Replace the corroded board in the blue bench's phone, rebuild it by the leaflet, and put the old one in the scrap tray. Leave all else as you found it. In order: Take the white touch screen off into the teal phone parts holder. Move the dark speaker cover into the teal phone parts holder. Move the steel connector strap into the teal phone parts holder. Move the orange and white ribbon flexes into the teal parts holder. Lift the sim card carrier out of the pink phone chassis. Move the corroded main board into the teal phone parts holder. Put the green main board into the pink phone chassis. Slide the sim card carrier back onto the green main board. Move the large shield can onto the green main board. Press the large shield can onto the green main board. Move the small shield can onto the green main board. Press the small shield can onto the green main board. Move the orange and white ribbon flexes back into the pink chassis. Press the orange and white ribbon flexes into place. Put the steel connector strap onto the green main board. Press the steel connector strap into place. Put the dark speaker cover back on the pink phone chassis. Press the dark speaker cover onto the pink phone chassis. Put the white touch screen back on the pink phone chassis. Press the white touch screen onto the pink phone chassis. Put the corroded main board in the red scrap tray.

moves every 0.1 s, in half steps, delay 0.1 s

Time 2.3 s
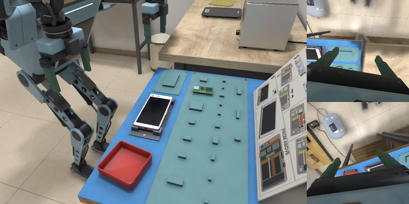C538 R442583383500600499547501588110e366512371 L500584459500600500547500588110e510541534

hold
B501499500
B504495500
B509490501
B513484501
B517479501
B521475502
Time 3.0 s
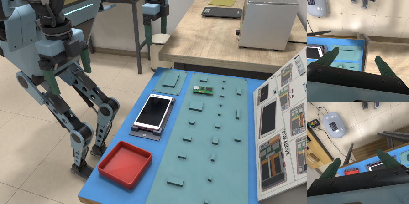C538 R443583377500600499547501588110e368512363 L501584453500600500547500589110e512541526

B524472502
B526469502
B528467502
B530465503
B531464503
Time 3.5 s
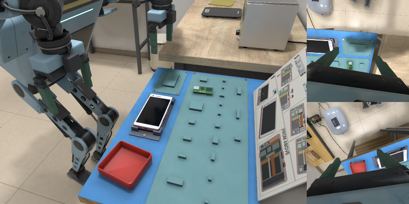C538 R449583356500600499546501589110e375512341 L506584432500600500546500589110e517541505

B531463502
B530464502
B529465502
B528467503
B526469502
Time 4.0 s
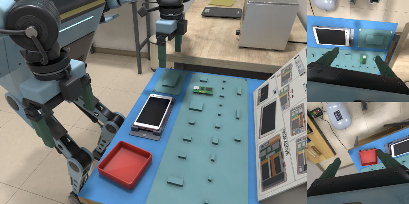C538 R455583334500600499545501589110e380512321 L512584410500600500545500589110e521541486

B523472502
B520476502
B516481501
B512486501
B508490501
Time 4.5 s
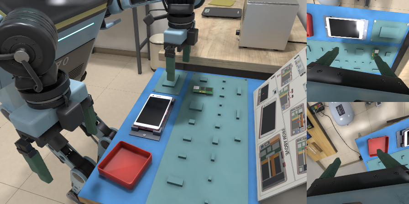C538 R460583315500600499545501589110e386512301 L517584392500600500544499590110e525541467

hold
hold
hold
hold
hold
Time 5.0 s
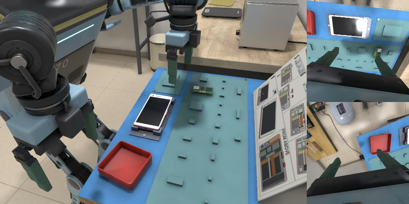C538 R461583313500600499544501590110e386512299 L517584391500600500544500590110e525541466

hold
hold
L497500498499500502500
L491500495497498505500
L489502491493496508500e501500503
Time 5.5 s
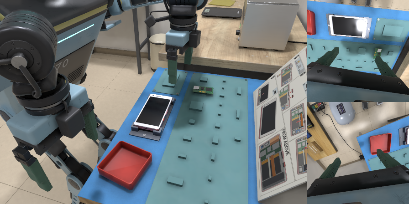C538 R461583313500600499544501590110e386512299 L517584390500600500544500590110e526541466

L486502489492496509500e500496507
L479500485490494513500e500494504
L474498482488492516500e500496507
L471496478487492518500e501502505
L468494476485490521500e502502508
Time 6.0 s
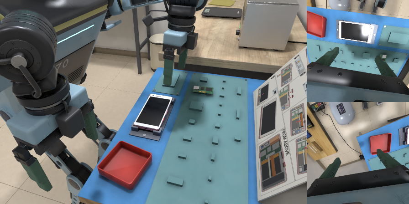C538 R461583313500600499544501590110e386512299 L512584386490599492539512591110e526541467

L464492471483486525500e502502508
L460486469481484528500e501496510
L457482467481482533500e502500513
L459474464480480534500e502500513
L460468462480476537500e502500513
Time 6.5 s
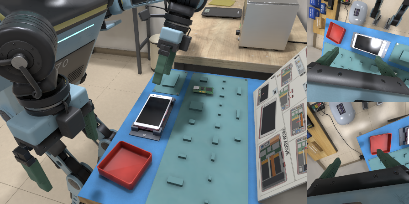C538 R461583313500600499544501590110e386512299 L500581378467590471518536591110e526541470

L464460460481474540500e502500513
L469454458481472544500e502500513
L475446457481468547500e502500513
L483440458480464549500e501498517
L493436456481462552500e501498517
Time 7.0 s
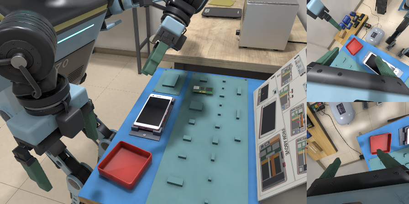C538 R461583313500600499544501590110e386512299 L492570367448568448481551584110e526540473

L507432457483460555500e502502520
L520430458485458556500e501500517
L535432460486456559500e501502517
L549434464486452562500e501502517
L556446468492452568500e502506513
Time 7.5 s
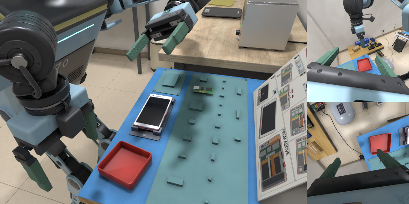C538 R461583313500600499544501590110e386512299 L497550355451526416424534555110e527540478

L546466469502458575500e501504503
L527492467511468579500e501508487
L511510467517474577500e501508479
Re500498500 L506520471518476576500e501506479
L509522477517474573500
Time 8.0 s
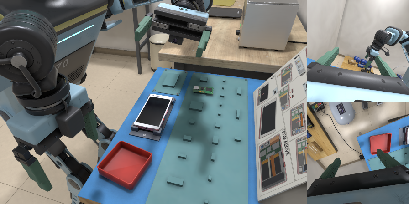C538 R461583313500600499544501590110e386512299 L505544347471506405407475527110e527541476

L512516484517472566500
L514514492518472560500e499496495
L514518499520472556500e499498497
L518534506526468558500e500500500
L525548513532462563500e500500500
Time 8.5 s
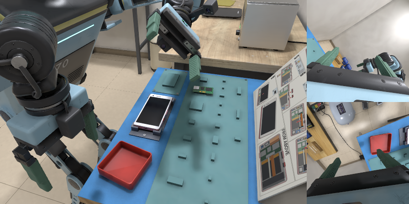C538 R461583313500600499544501590110e386512299 L509550343492511401437423497110e527541474

L534562520533454569500e499498497
L536568529535450570500e499498497
L529574538537450566500
L518576548538452562500
L508572556537452555500
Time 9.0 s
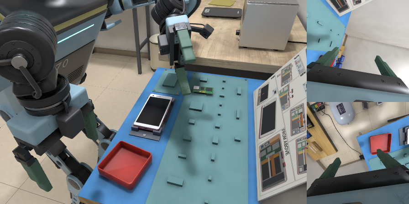C538 R461583313500600499544501590110e386512299 L517568351517548414511412453110e527541474

L500570563538454550500
L491564567538456546500
L484556570538458541500e501504498
L479548571539462537500
L477542570537466531500
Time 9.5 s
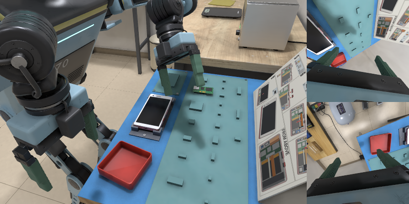C538 R461583313500600499544501590110e386512299 L516584367519578441562444445110e527541474

L475534569537468527500
L473526565535470523500e499498495
L473520561533474519500e501504498
L475514557529478517500e501506498
L479508550525482513500
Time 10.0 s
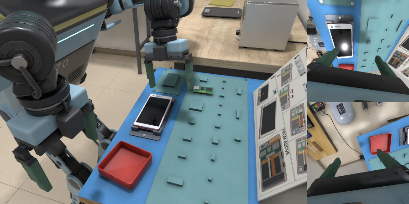C538 R461583313500600499544501590110e386512299 L509593385509596474587480456110e527541473

L481506544523484509500
L484504539521486508500
L486500531516490508500
L490500524513492505500
L494500518510494503500e501506498
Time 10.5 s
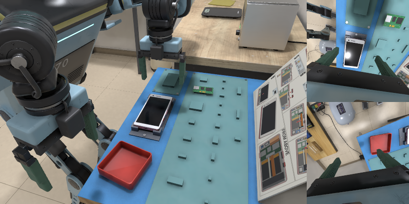C538 R461583313500600499544501590110e386512299 L504594397502600495594497466110e526540474

L496500511506498501500
hold
L500498500502500501500
hold
L500500500500500500500
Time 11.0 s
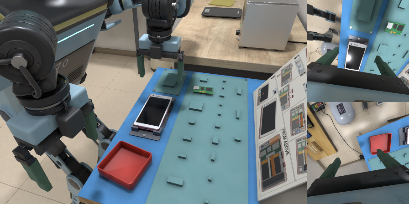C538 R461583313500600499544501590110e386512299 L503594400500600500595500469110e527541473

hold
hold
R499500497500502500500
R496500495501506498500
R493498491502508497500
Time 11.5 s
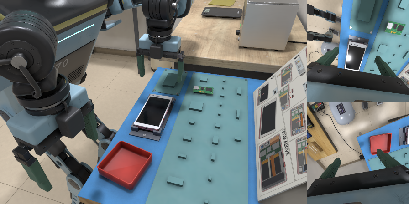C538 R461583313500600499545501589110e386512299 L503594400500600500595500469110e527541473

R491498488505510496500e479504499
R490498485505514496500e477504500
R489498484506518494500e472506500
R487498483508520495500e468508499
R485498482509522493500e466512498
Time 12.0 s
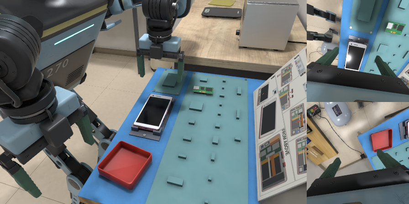C538 R458582309505600504557494582110e378514299 L503594400500600500595500469110e527541473

R483500481510524492500e462516498
R483500481512526491500e459518499
R483502481515528490500e457522498
R485506482515530490500e458528496
R488508486518530490500e458532496
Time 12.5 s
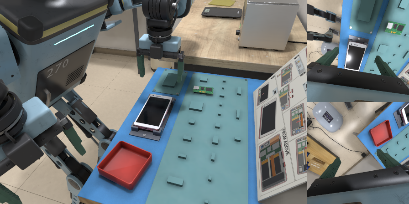C538 R454582304514598512572482567110e369518298 L503594400500600500595500469110e527541473

R490510489521530489500e458536496
R491510492522530490500e461540495
R495514497525530489500e464546495
R500516500528528489500e469552493
R506516506529526490500e475556492
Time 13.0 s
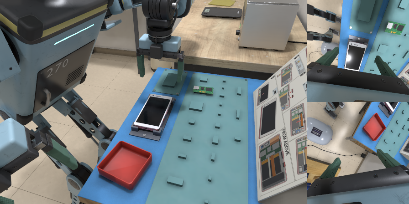C538 R451585301531591526585461535110e357532296 L503594400500600500595500469110e527541473

R512518512529526490500e482558491
R518518517531524491500e486556492
R524516526535520493500e497558489
R531514530535518493500e503564488
R535514535535516495500e510560487
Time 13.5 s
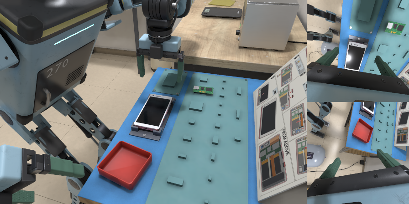C538 R455590305546577544585448502110e354548294 L503594400500600500595500469110e527541473

R540510542534512497500e520554486
R542508546533510499500e526552488
R546504551533506499500
R548502556532504501500e541552485
R547500561530502504500e546526485
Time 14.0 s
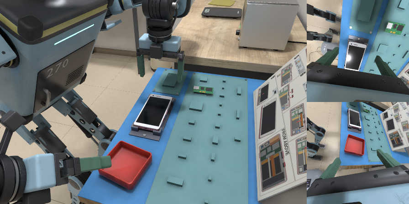C538 R465592316553561559583449478110e360561291 L503594400500600500595500469110e527541473

R549492566529500506500e553516485 L500500500
R551492575528498507500e565516485
R544494571524496510500e563516489
R537492566519496511500e559506491
R534494564516494512500e561500492
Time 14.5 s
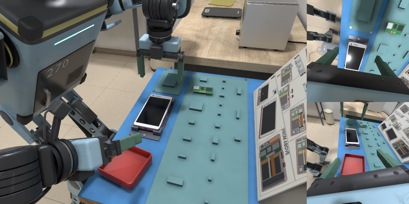C538 R478591333549547573586461467110e374567287 L503594400500600500595500469110e527541473

R530494562513494513500e560492494
R525494559510494515500e559484495
R522494557505494515500e553480497
R519498551503496514500e549476499
R516500547502496515500e548472501
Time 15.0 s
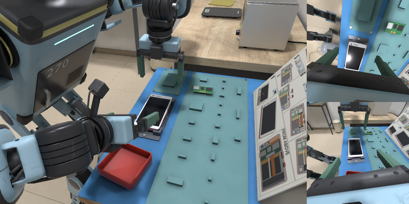C538 R486590350539544581592476468110e391564286 L503595400500600500595500469110e527541473

R513502540500498516500e543470502
R512502535498498515500e544468505
R508504530497498512500e536466505
R507506527496500511500e534466506
R506504522496500511500e526466506
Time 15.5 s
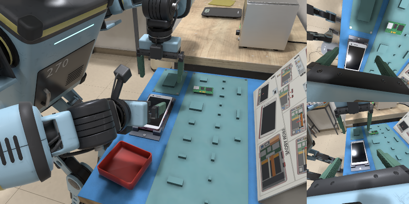C538 R490590362530549582595490471110e404554287 L503595400500600500595500469110e527541473

R504504516496500511500e526470506
R504504512494502510500e521472508
R502510508494502510500e519480507
R503502507494502506500e513476505 Le499494502
R501506505497502505500
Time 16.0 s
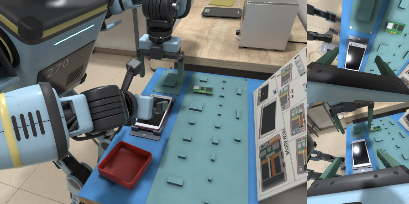C538 R491591366526556579595498470110e410547289 L503594400500600500595500469110e527541473

R502504504498502503500e509484505
R502500501496500502500e507486504
Re503492502
hold
hold
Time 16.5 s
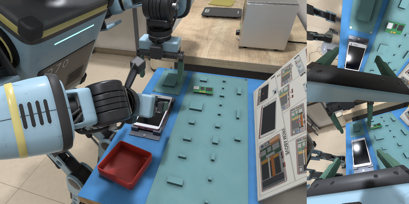C538 R492592366525558577595500469110e411544290 L503594400500600500595500469110e527541473

hold
hold
R504506512e507512500 L500514500
R509512524e518520501 L500528500
R513520540502502501500e533516508 L500536500
